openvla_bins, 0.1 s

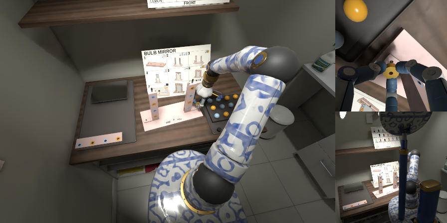R 184 -49 862, -12 61 78, -88 30 -37, 18, tips 0 -17 146, 14 8 145, -16 10 147. Base. Head -10 55. Camera 756, 0 -57 -82

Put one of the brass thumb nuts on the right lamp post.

126 130 131 128 128 128 6 128 128 128 128 128 128 128 128 128 128 128 128 128 128
